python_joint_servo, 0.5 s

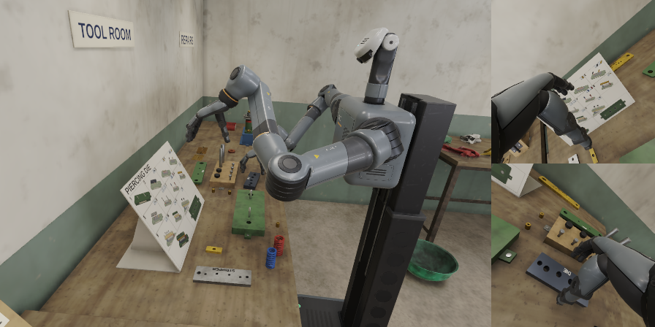R joints 2 98 -44 135 16 -44 89, 439 -318 64, -1 1 -100, 99 -12 -1, 81, tips 17 -3 124, 28 94 125, 6 95 125, -17 95 121. L joints 63 46 -39 118 50 -103 65, 574 82 345, 0 0 -100, -100 0 0, 96, tips 17 13 122, 29 -106 123, 6 -107 125, -18 -107 121. Torso joints 685. Base. Camera 385 976 633, 7 -92 -38, -99 -10 6
right.servo_j([0.029, 1.712, -0.772, 2.359, 0.278, -0.761, 1.561])
right.gripper.move(0.081)
right.move_thumb(0.017, -0.003, 0.124)
right.move_index(0.028, 0.094, 0.125)
right.move_middle(0.006, 0.095, 0.125)
right.move_ring(-0.017, 0.095, 0.121)
left.servo_j([1.093, 0.805, -0.682, 2.060, 0.873, -1.805, 1.134])
left.gripper.move(0.096)
left.move_thumb(0.017, 0.013, 0.122)
left.move_index(0.029, -0.106, 0.123)
left.move_middle(0.006, -0.107, 0.125)
left.move_ring(-0.018, -0.107, 0.121)
torso.move(0.685)
base.move(0.000, 0.000, 0.000)

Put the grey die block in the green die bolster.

right.servo_j([0.017, 1.652, -0.793, 2.320, 0.231, -0.758, 1.550])
right.gripper.move(0.068)
right.move_thumb(0.017, 0.010, 0.125)
right.move_index(0.028, 0.086, 0.126)
right.move_middle(0.006, 0.089, 0.125)
right.move_ring(-0.017, 0.092, 0.121)
